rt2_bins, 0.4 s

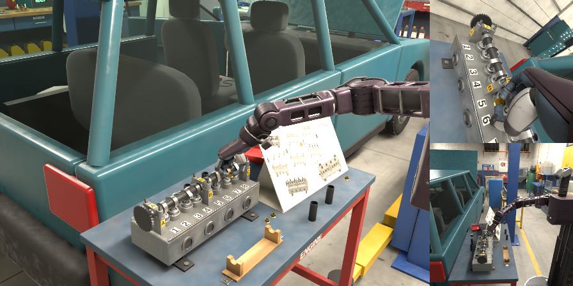R 602 -40 988, -1 -1 -100, 77 64 -1, 3, tips 14 27 90, 16 48 92, 5 37 56, -8 34 50, -18 34 46. Base. Camera -20 786 1559, 58 -70 -41, -77 -64 2

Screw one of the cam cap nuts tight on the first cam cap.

0 159 153 136 128 127 86 255 128 128 128 128 128 128 128 128 128 128 128 128 128 128 128 128 128 128
